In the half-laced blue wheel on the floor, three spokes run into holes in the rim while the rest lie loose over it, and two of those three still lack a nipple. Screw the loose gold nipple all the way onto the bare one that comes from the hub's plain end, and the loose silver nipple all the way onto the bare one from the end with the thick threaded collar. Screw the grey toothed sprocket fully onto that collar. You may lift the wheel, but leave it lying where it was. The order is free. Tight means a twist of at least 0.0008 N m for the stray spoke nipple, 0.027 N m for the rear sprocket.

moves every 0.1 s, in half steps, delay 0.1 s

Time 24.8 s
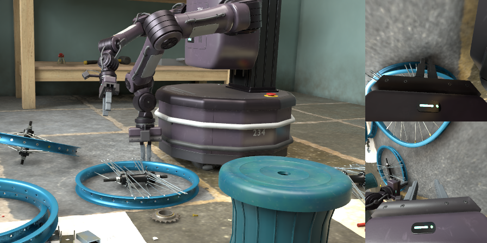C510 R431576686506584446469553579043e459489786 L474611633506599488600495507006e487496586

hold
L500500497
hold
L501500496
L501500496
L501500496
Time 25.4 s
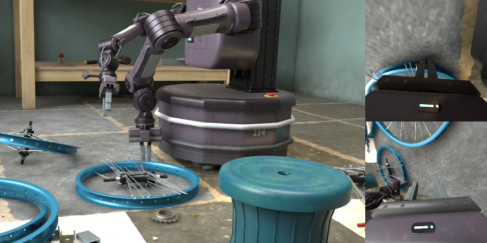C510 R431576686506584446469553579043e459489786 L474611632506599488600495506006e487496586

hold
L500500494
hold
L501500496
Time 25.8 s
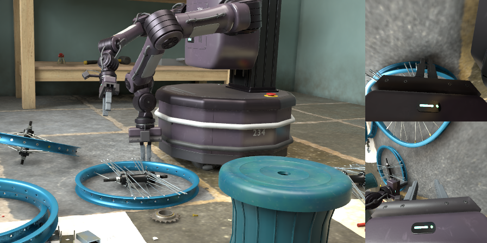C510 R431576686506584446469553579043e459489786 L474611632506599488600495506006e487496585

hold
hold
hold
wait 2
L501500496499500504500
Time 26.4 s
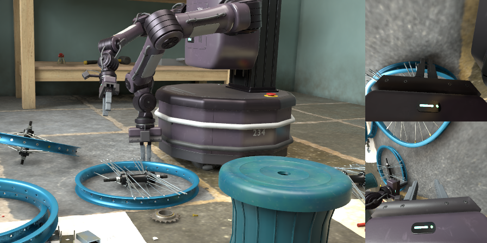C510 R431576686506584446469553579043e459489786 L474611632506599488600495506006e488496585

L500500494499498510500
L500500494498498511500
L500500494498500511500
hold
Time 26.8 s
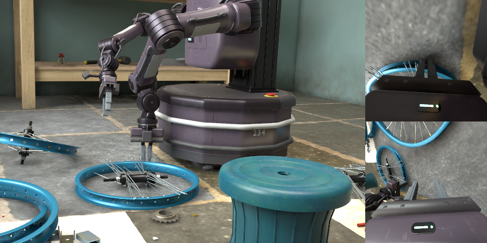C510 R431576686506584446469553579043e459489786 L474611631500599487600501507006e488496584

hold
L500500497500500494500
L500500497499500489500
L500500497500500487500
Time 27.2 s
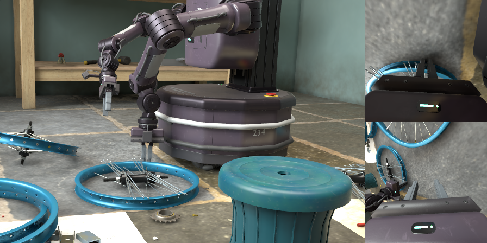C510 R431576686506584446469553579043e459489786 L474611631501599487600500506006e488496584

L500498497502500486500
L500498497502500486500
L500500497502500486500
L500500497502500486500
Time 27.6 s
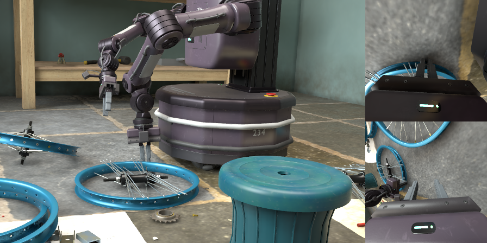C510 R431576686506584446469553579043e459489786 L474611631512599489599489506006e487496585

L501498498500500484500
L501498498500500484500
L500498497502502486500
L500498497500502487500
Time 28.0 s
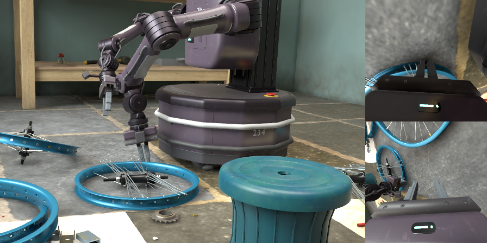C510 R431576686506584446469553579043e459489786 L475611631523597490597477506006e486497588

L500500497501500490500
L498500499501500493500
hold
hold
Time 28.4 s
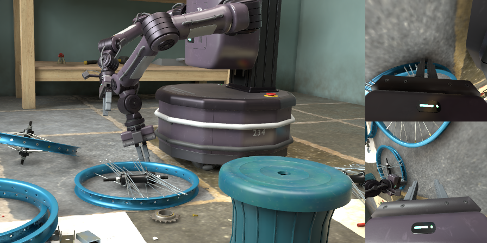C510 R431576686506584446469553579043e459489786 L475611631530595490595470505006e485498590

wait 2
L500500500
L499500502
L500500503
L499500504
hold
L500500503
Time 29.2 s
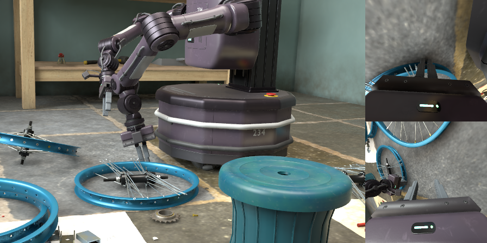C510 R431576686506584446469553579043e459489786 L475611631530595490595471505006e485498591

hold
hold
hold
L500498500500500500507
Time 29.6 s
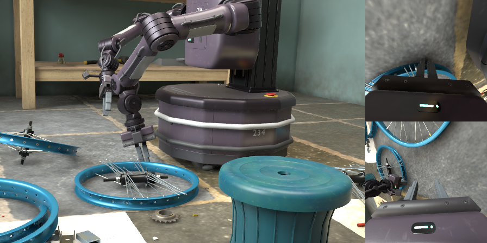C510 R431576686506584446469553579043e459489786 L475611631530595490595471505006e485498591

L500496500
hold
hold
hold
hold
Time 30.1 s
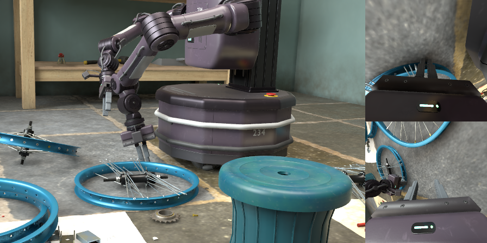C510 R431576686506584446469553579043e459489786 L475611631530595490595470505006e485498591

hold
hold
hold
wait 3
L499498504
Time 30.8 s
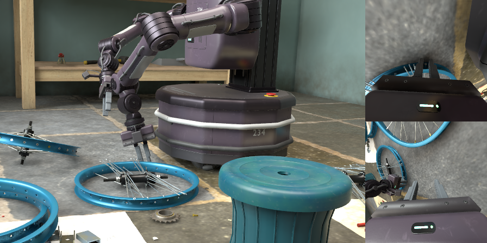C510 R431576686506584446469553579043e459489786 L475610631530595490595470505013e485498591

L498494506
L495488506
L493480508
L492470509
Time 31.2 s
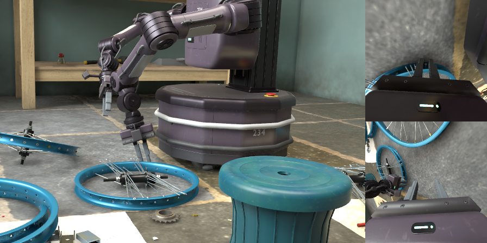C510 R431576686506584446469553579043e459489786 L474609632530595490595470505013e484497591

L491462508
L486446507
L485436505e494450500
L489456504e493462505
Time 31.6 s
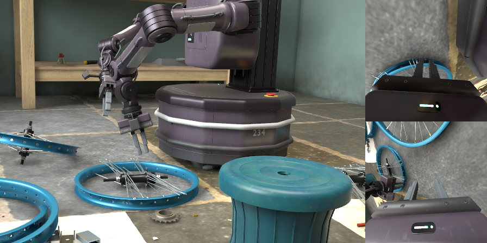C510 R431576686506584446469553579043e459489786 L471599634530595490595471505013e484492591

Le496488505
hold
hold
L503482471496486507510
